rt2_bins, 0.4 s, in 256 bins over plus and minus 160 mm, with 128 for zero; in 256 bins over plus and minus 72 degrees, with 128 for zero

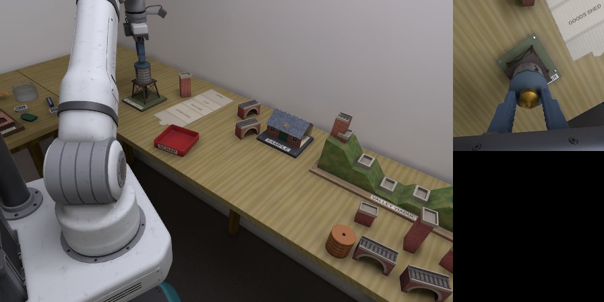R 381 598 979, 0 -1 -100, -17 -98 1, 32. Base. Camera 24 -453 1430, 46 63 -63, 84 -55 6

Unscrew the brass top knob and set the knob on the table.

0 128 128 128 128 127 43 181 128 128 128
